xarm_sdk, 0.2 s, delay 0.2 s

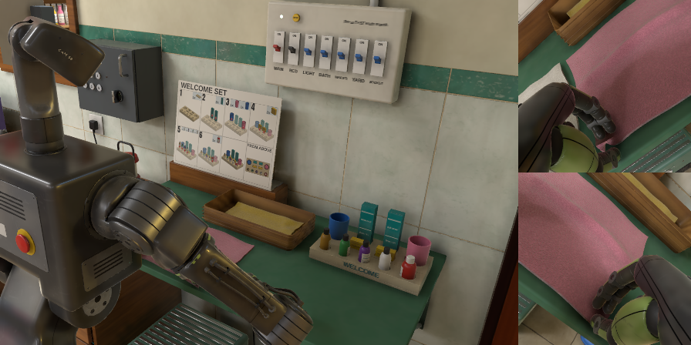R 309 -98 877, 0 5 -100, 99 11 1, 6, tips 16 38 123, 23 58 125, 6 60 125, -10 41 60, -22 40 54. L 313 104 877, 0 -5 -100, -99 11 -1, 16, tips 15 -31 124, 23 -62 125, 6 -63 124, -10 -40 63, -22 -40 57. Base. Camera -416 -701 1559, 79 48 -39, 53 -85 4
right.set_servo_cartesian([308.7, -98.2, 876.6, 179.7, -2.8, 96.2])
right.set_gripper_position(50)
right.move_thumb(15.6, 38.3, 123.4)
right.move_index(22.8, 58.0, 124.6)
right.move_middle(6.4, 59.8, 124.6)
right.move_ring(-10.2, 40.6, 60.2)
right.move_little(-21.5, 40.3, 54.5)
left.set_servo_cartesian([312.6, 103.9, 877.0, -179.6, -3.1, -96.1])
left.set_gripper_position(145)
left.move_thumb(15.1, -31.2, 123.8)
left.move_index(23.2, -62.5, 124.9)
left.move_middle(6.4, -62.7, 124.4)
left.move_ring(-10.1, -40.1, 63.1)
left.move_little(-21.8, -39.7, 56.8)
base.move(0.0, 0.0, 0.0)

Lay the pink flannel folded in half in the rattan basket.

right.set_servo_cartesian([323.6, -98.9, 888.9, 179.8, -2.8, 96.2])
right.set_gripper_position(300)
right.move_thumb(15.4, 22.5, 124.5)
right.move_index(23.8, 71.2, 125.6)
right.move_middle(6.4, 71.3, 125.3)
right.move_ring(-9.9, 39.3, 64.7)
right.move_little(-21.5, 39.3, 58.3)
left.set_servo_cartesian([329.0, 103.5, 889.4, -179.7, -3.0, -96.1])
left.set_gripper_position(337)
left.move_thumb(15.2, -22.5, 123.9)
left.move_index(24.0, -73.3, 125.1)
left.move_middle(5.8, -75.1, 125.7)
left.move_ring(-10.1, -40.1, 65.0)
left.move_little(-21.8, -39.7, 58.5)
base.move(0.1, -0.2, 0.0)
